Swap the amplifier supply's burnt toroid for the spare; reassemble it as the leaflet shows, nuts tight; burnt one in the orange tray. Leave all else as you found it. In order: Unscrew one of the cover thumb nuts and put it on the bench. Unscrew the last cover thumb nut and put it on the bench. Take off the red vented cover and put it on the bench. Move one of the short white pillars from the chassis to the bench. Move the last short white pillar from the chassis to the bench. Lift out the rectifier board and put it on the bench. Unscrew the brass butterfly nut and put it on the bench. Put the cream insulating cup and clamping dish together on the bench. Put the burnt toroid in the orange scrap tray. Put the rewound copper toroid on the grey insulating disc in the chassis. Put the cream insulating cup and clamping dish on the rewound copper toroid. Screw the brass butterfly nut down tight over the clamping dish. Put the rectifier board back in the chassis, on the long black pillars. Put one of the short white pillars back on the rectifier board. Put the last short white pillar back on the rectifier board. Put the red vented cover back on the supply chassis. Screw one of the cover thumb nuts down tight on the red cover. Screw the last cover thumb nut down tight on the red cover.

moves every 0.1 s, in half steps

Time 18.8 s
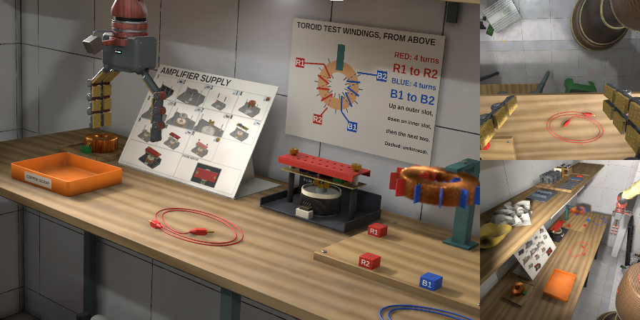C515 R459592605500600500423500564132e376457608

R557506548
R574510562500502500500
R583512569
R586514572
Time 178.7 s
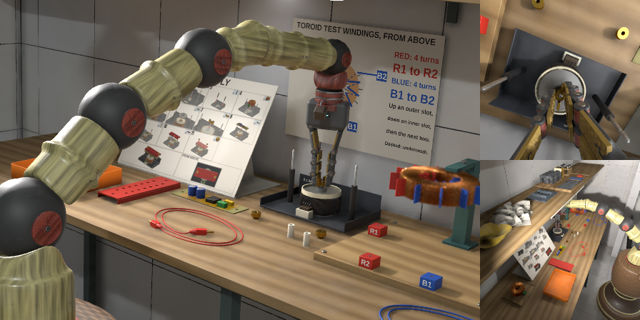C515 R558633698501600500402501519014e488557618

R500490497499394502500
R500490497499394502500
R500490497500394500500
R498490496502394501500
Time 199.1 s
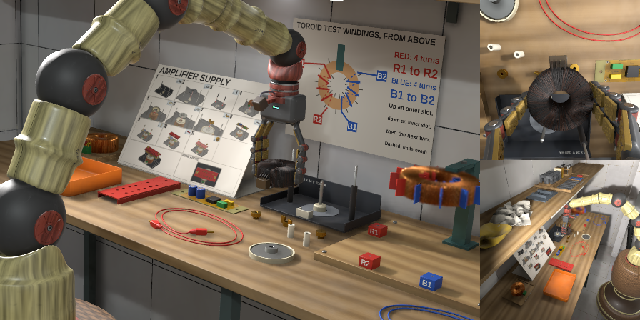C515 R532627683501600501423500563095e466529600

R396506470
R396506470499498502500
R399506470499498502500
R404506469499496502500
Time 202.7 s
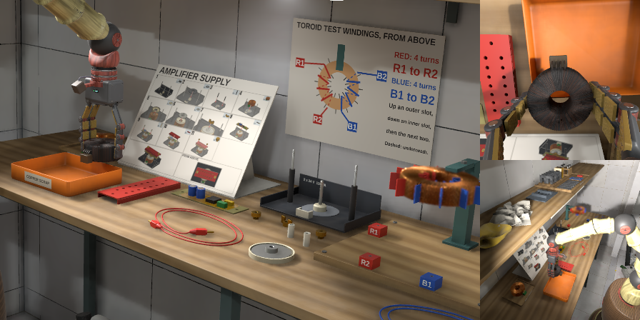C515 R424634743501600500421501561095e377520659

hold
hold
hold
hold
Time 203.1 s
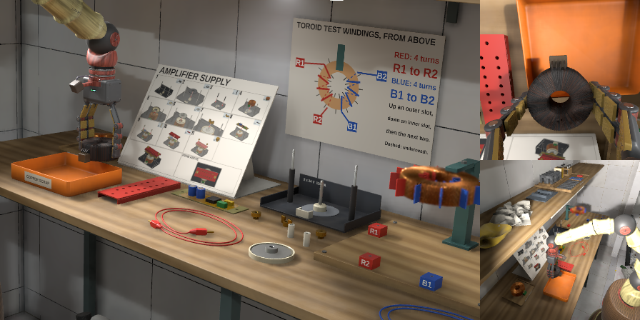C515 R423634744500600500421500561095e375520661

hold
hold
hold
hold
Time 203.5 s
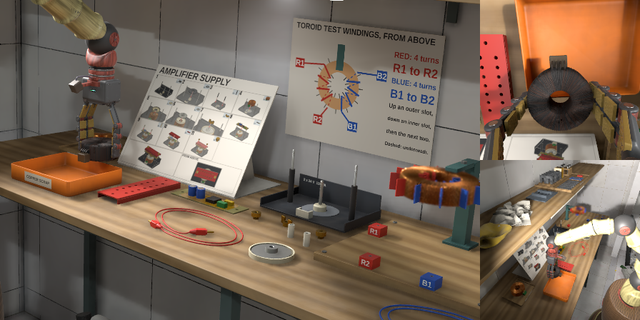C515 R423634744500600500421500561095e375520661

R494478495
R486470492
R464476484
R442490474
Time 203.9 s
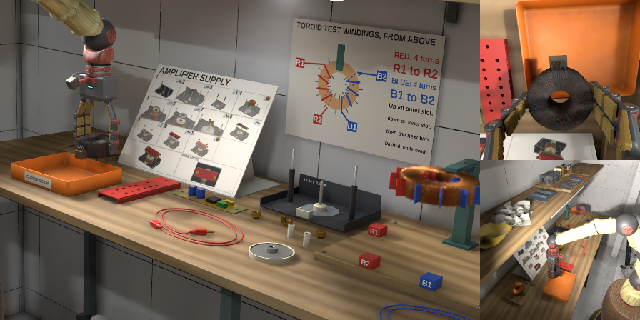C515 R420632743501600500421500561095e373518658

R422504466
R421504465
R437500470
R461496482
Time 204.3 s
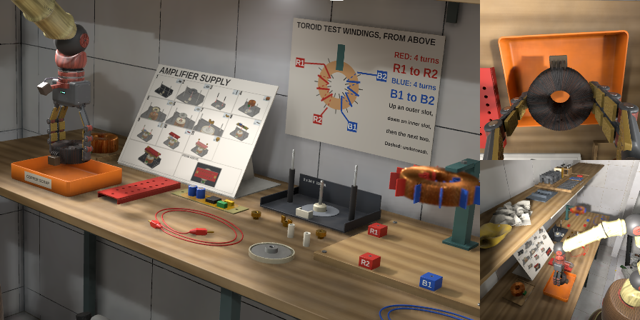C515 R405635737501600500421501561095e366515652

R483490492
hold
hold
hold
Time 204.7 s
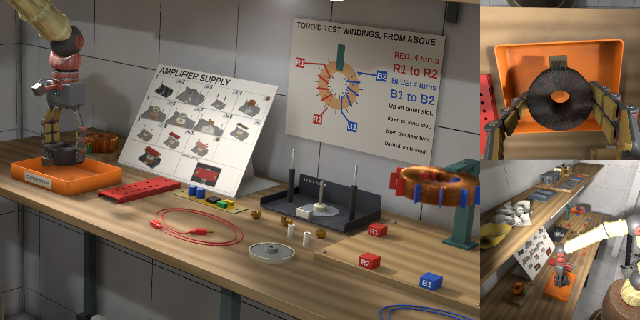C515 R403636736500600500421500561095e365515651

R503496500
R505508504
R505524504
R502530501
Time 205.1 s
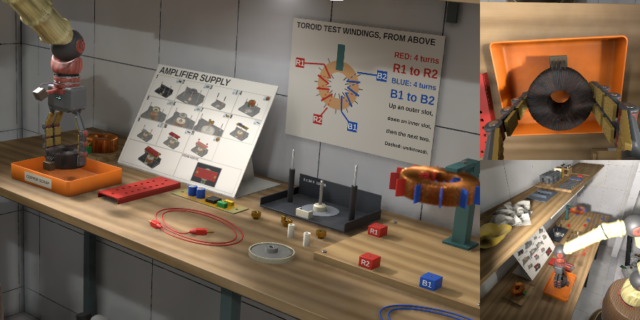C515 R403640737500600500421500561095e367516654

R500530497
R500530497502500501519
R501522496
R499512494
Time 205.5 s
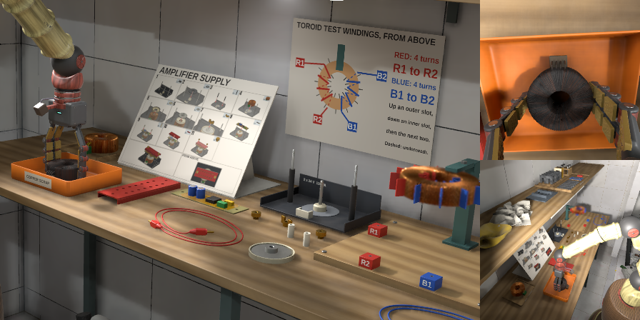C515 R403648737500600500421500561095e368519657

hold
hold
R500502497
hold
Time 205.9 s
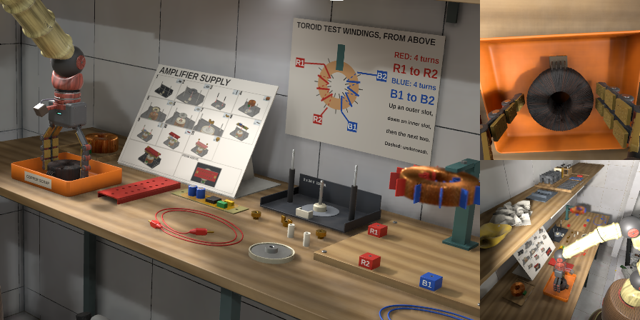C515 R403648737500600500421500561114e368519658

hold
hold
R501482496
R500464497
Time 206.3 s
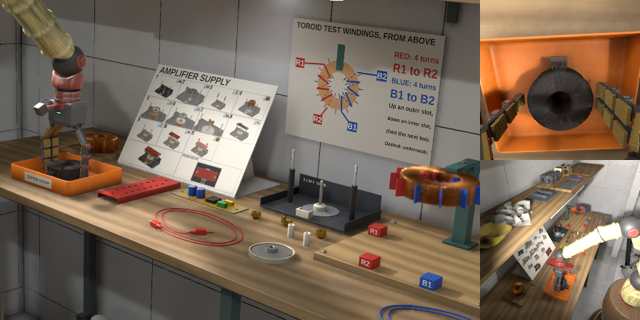C515 R403648737500600500421500561114e368519657

R501442498
R500434503
R504448527
R506474553
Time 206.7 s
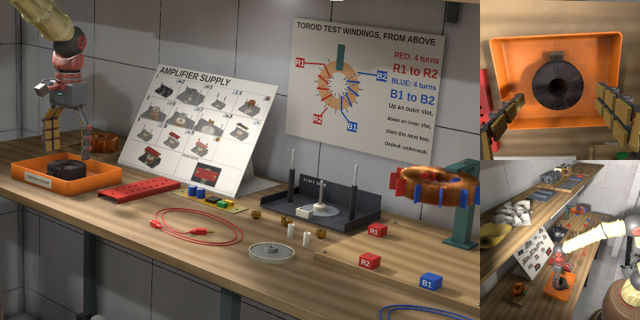C515 R404636740500600501421499561114e367516654

R510496587
R512500610
R513500621500502500500
R513498621
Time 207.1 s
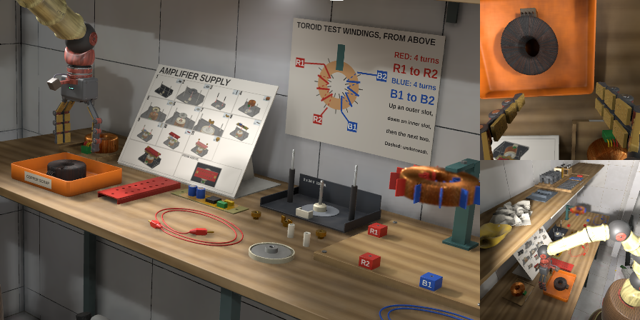C515 R406637763500600499421500562114e371523671

R513498621
R513496621
R514498624503502500500
R512498622
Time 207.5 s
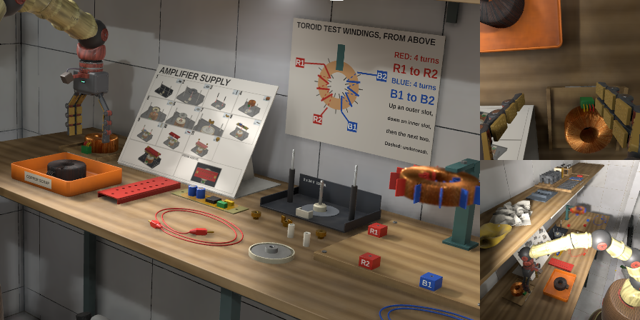C515 R409637788499600499422500562114e376537690

R513500615
R512498607
R510496580
R506496553504502498500
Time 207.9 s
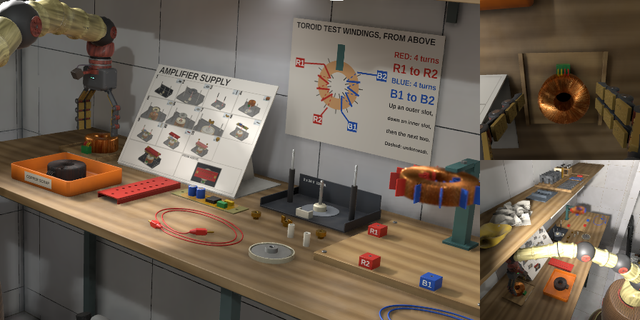C515 R411637808499600499422500563114e380555707

R502496522
hold
hold
hold
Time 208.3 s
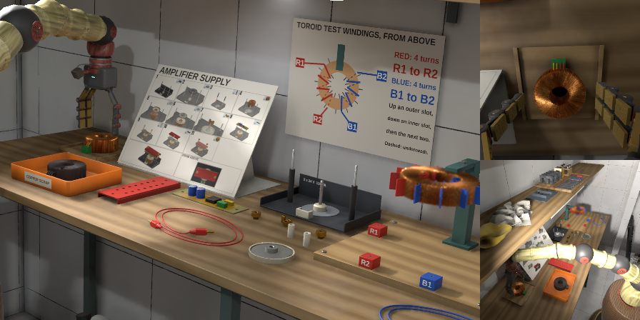C515 R411637810500600500423500563114e380558709

R506506502
R509518505500502500500
R509534502
R503540500500502500470
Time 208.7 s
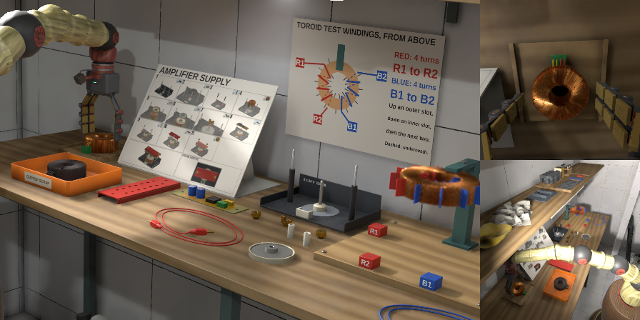C515 R412643812500600500423500564114e381561711

R498534496
R498522496
hold
R501500496
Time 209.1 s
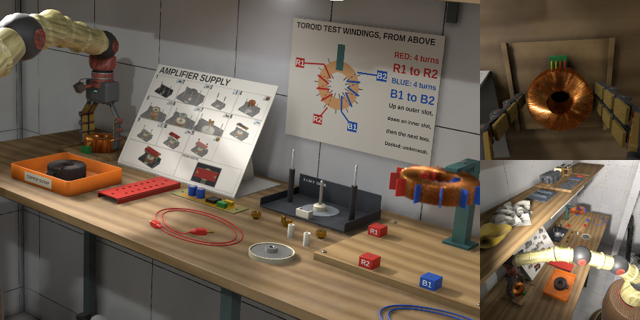C515 R412647812500600500423500564109e381563711

hold
hold
hold
hold
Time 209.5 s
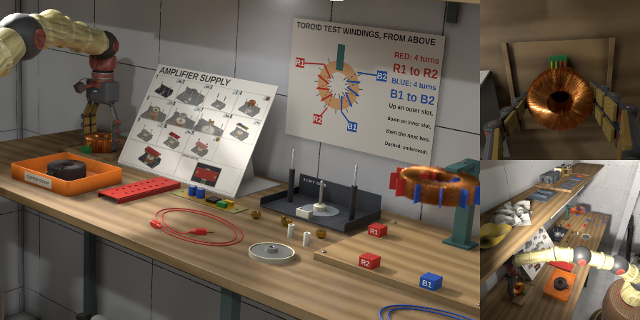C515 R412647812500600500423500564095e381563711

R500482497
R499466494
R502432488
R504400475
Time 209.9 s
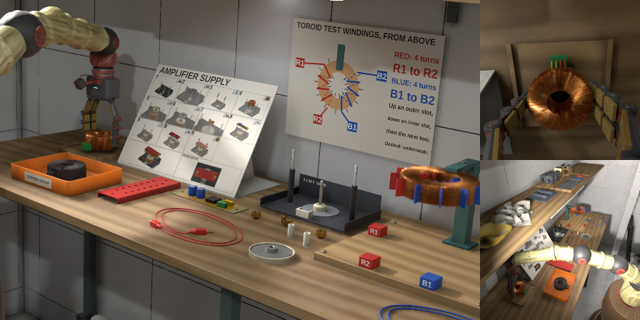C515 R413642811500600499423501564095e381561710

R508388448
R514416419
R523450403
R532474403499502502500
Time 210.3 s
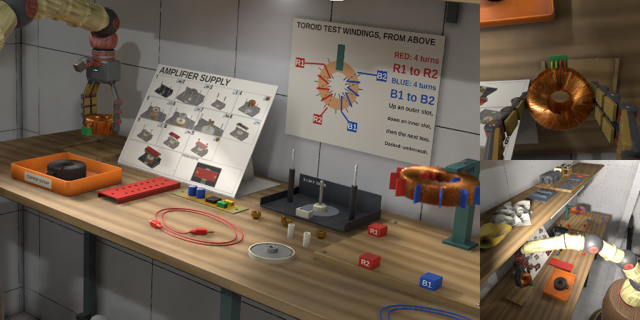C515 R415630797500600501423500564095e380544697

R543482409
R551480410
R558478418
R560478425500502500500
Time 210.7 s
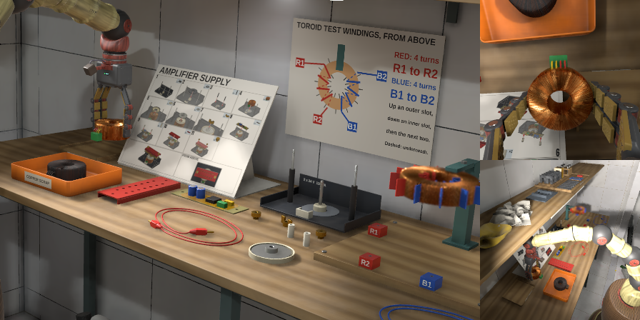C515 R427629778500600500424499565095e382534685

R548480446
R532482464
R511486483
hold
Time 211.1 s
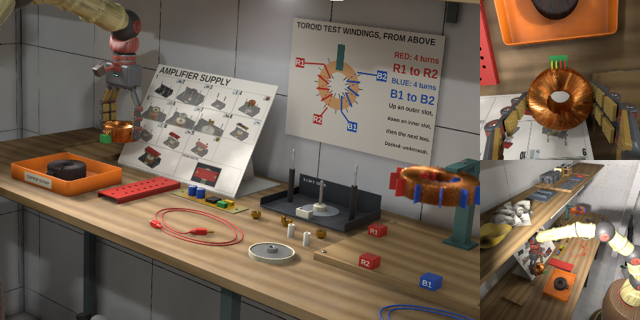C515 R432629771500600500424500565095e384531680

R500486497
hold
hold
hold
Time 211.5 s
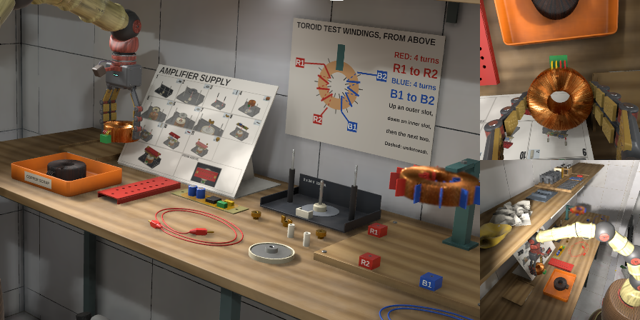C515 R432628771500600500424500565095e384531680

B500498500
B499491500
B499482500
B498471500
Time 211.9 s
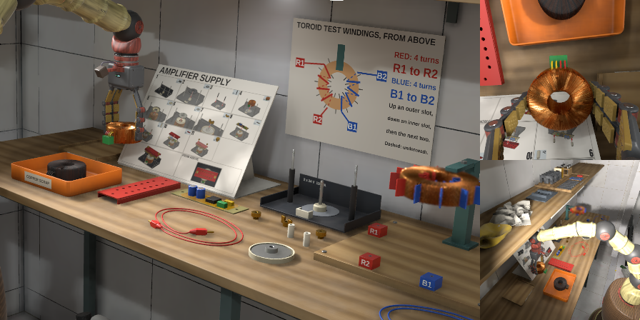C515 R436628768500600500424500565095e387531678

B497462500
R501486496 B496453500
B496445500
B496438500
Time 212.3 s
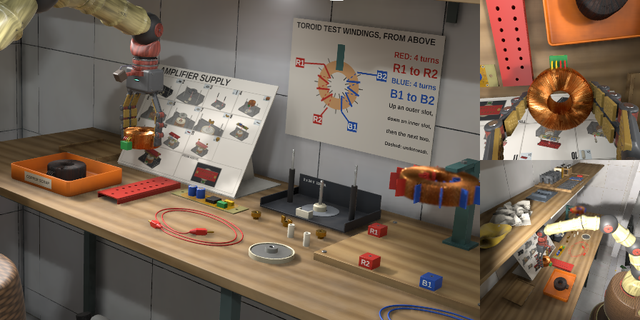C515 R450628754500600500424500565095e400531665

B495433500
B495430500
B495428500
B495427500
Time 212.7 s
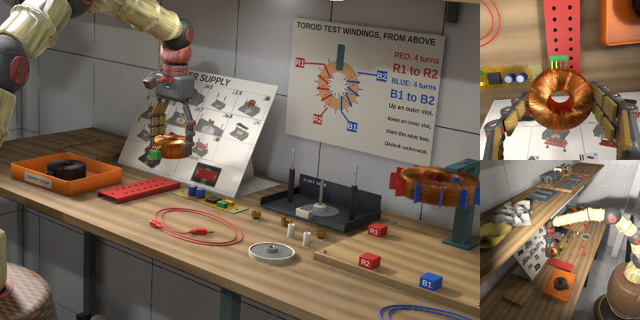C515 R471628734500600500424500565095e420531645

B494428500
B494430500
B495434500
B496439500
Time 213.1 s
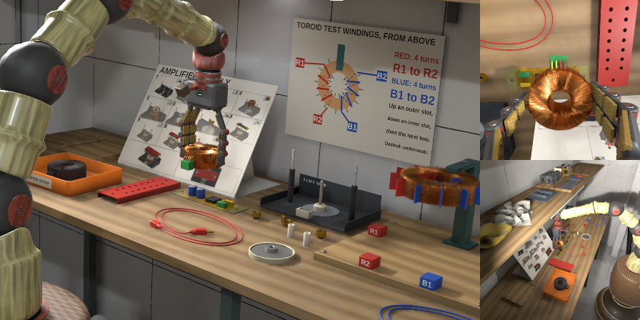C515 R491628714500600500424500565095e441531626

B496446500
B497454500
B497463500
B498473500
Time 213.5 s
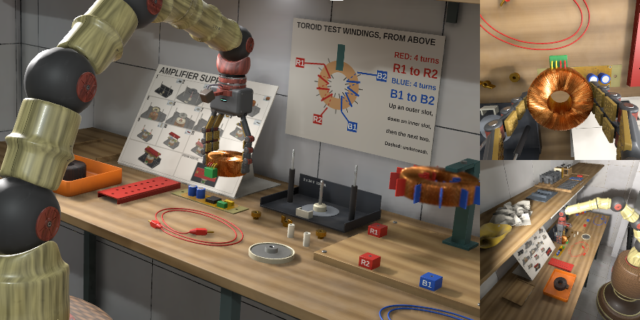C515 R503628703500600500424499565095e455531612

B498483500
hold
hold
hold
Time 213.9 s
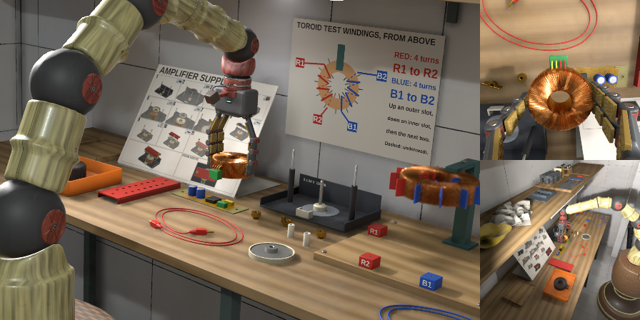C515 R506628700500600500424500565095e458531609

hold
hold
hold
hold
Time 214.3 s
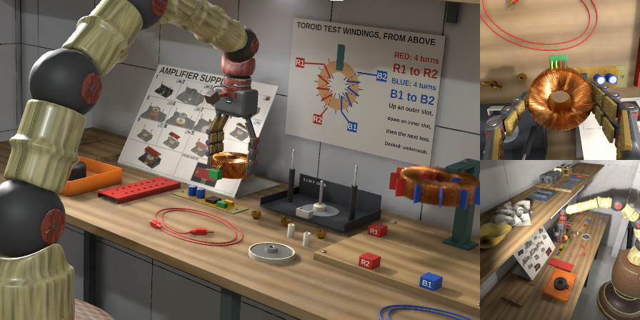C515 R506628700500600500424500565095e458531609

hold
R501472496
R508460493
R534458486500500500500
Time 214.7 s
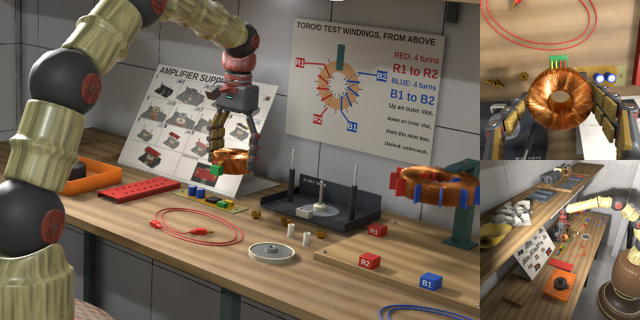C515 R507625700500600500424500565095e458531608

R559470478
R585484471
R599488466
R606486464
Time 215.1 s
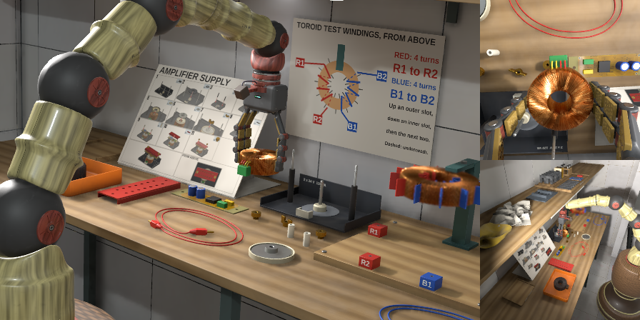C515 R525624694499600500424499565095e465533608

R603484467
R603486477
R604488491
R600490513
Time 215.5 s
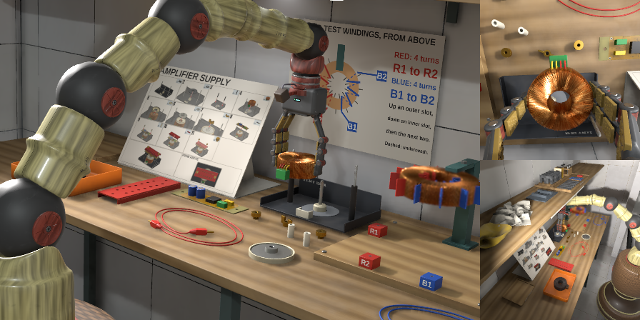C515 R546624691499600500424500565095e477541610

R589490530
R562490532
R535490523
R512484510
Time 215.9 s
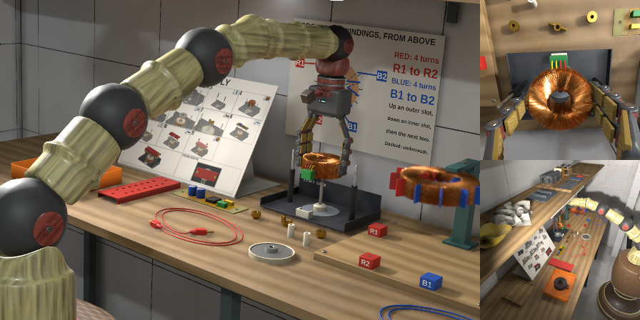C515 R558625698499600500424500565095e488556617

R503482503
hold
R498488499
hold
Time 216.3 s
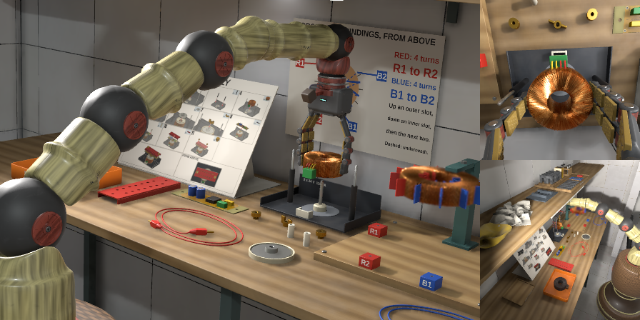C515 R559625698500600500424500565095e488557618

hold
R498494496
R497506495
R497526495
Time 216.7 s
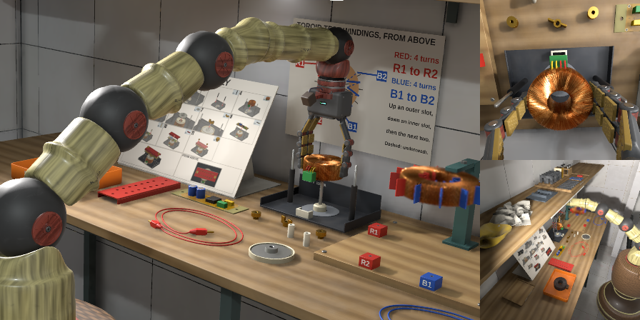C515 R559627698500600500424500565095e488558618

R497540497
R497546497
R498544496
R497528495
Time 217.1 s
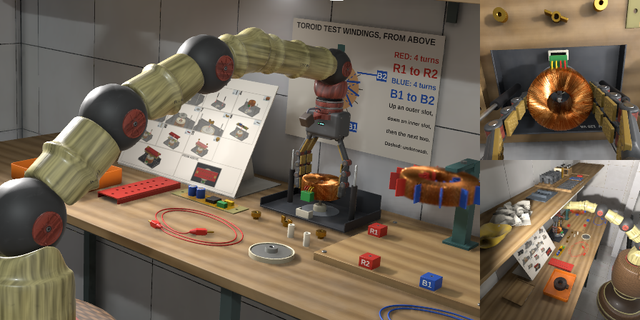C515 R559639698500600500424500565095e489559618

R497512495
R498494496
hold
hold
hold
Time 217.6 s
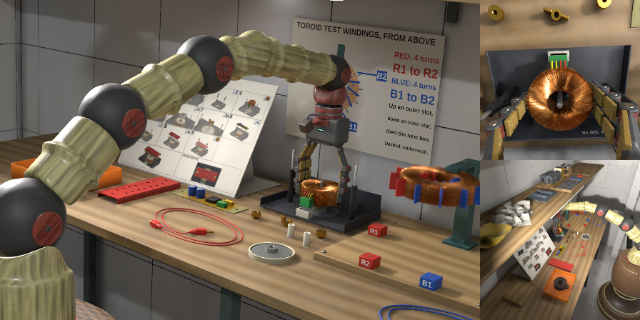C515 R559641698500600500424500565095e489560618

R500494497
R498500496
R498508496
R497508497
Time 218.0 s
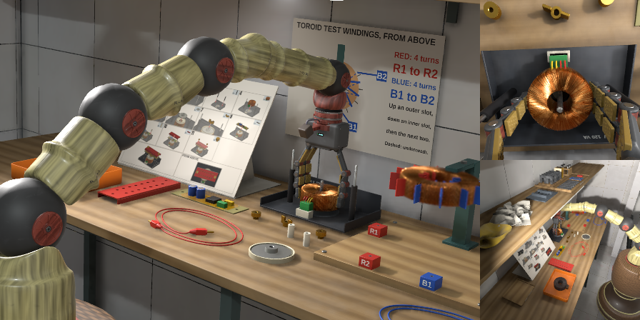C515 R559645698500600500424500565095e489560619

R497504497
R498502496
R500496497
hold
